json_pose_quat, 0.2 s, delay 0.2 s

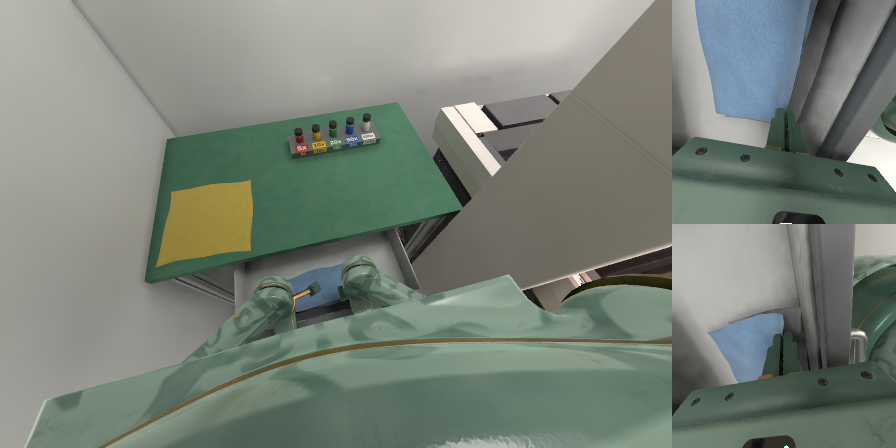R 239 -96 682, 1 -1 -100, -100 0 -1, 2. L 238 87 681, 0 0 -100, -100 0 0, 2. Base. Camera 130 -16 1352, 46 -12 -88, -24 -97 0
{"right": {"position": [0.239, -0.096, 0.682], "rotation": [0.001, 0.708, -0.706, 0.005], "gripper": 0.002}, "left": {"position": [0.238, 0.087, 0.681], "rotation": [0.001, 0.709, -0.706, -0.001], "gripper": 0.002}, "base": [0.000, 0.000, 0.000]}

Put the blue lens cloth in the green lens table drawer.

{"right": {"position": [0.238, -0.096, 0.681], "gripper": 0.014}, "left": {"position": [0.239, 0.087, 0.681], "gripper": 0.014}}
